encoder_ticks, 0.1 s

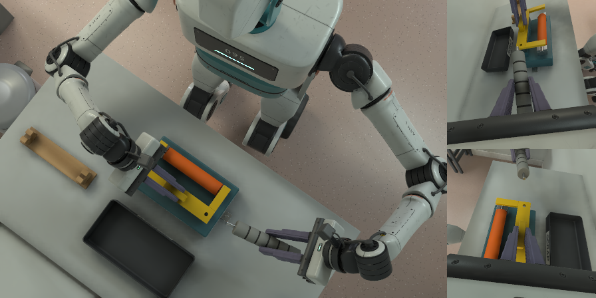R joints 69 25 -45 102 -94 89 -14, 470 13 135, 9 63 -77, 99 -14 0, 15. L joints 53 64 -25 100 -70 89 -58, 473 259 154, 22 -67 -71, -97 -7 -24, 33. Torso joints 244. Base. Camera 498 146 1295, -15 -7 -99, -46 89 1
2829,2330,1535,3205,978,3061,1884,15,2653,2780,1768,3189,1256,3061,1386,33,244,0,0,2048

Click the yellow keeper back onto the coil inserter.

2829,2329,1535,3201,980,3063,1876,1,2653,2781,1769,3190,1257,3060,1386,0,245,0,0,2048
